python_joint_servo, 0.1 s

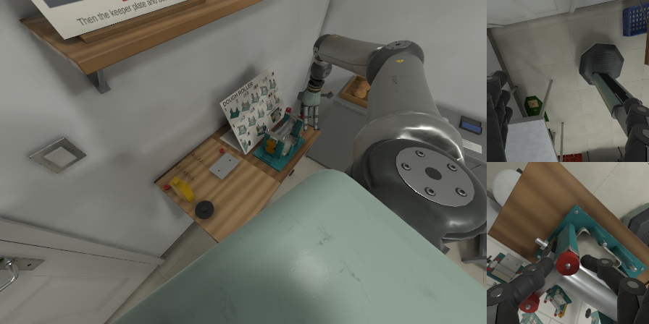R joints 90 67 -112 51 -73 13 -73, 480 -677 174, 0 -1 -100, -86 52 -1, 30, tips 0 -26 145, 23 103 129, 0 22 147, -23 101 131. L joints 21 147 -8 115 -83 57 -166, 294 468 578, 0 -2 -100, 0 -100 2, 126, tips 0 76 145, 23 -74 147, 0 -74 147, -23 -74 147. Torso joints 933. Base. Head -36 56. Camera 111 -43 767, 45 -32 -83, -59 -81 0
right.servo_j([1.579, 1.172, -1.955, 0.897, -1.266, 0.226, -1.266])
right.gripper.move(0.030)
right.move_thumb(0.000, -0.026, 0.145)
right.move_index(0.023, 0.103, 0.129)
right.move_middle(0.000, 0.022, 0.147)
right.move_ring(-0.023, 0.101, 0.131)
left.servo_j([0.372, 2.559, -0.135, 2.011, -1.444, 0.993, -2.899])
left.gripper.move(0.126)
left.move_thumb(0.000, 0.076, 0.145)
left.move_index(0.023, -0.074, 0.147)
left.move_middle(0.000, -0.074, 0.147)
left.move_ring(-0.023, -0.074, 0.147)
torso.move(0.933)
base.move(0.000, 0.000, 0.000)
head.move(-0.626, 0.982)

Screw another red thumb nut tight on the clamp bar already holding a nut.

right.gripper.move(0.021)
right.move_thumb(0.000, -0.021, 0.145)
right.move_index(0.023, 0.103, 0.128)
right.move_middle(0.000, 0.016, 0.147)
right.move_ring(-0.023, 0.102, 0.129)
head.move(-0.623, 0.981)
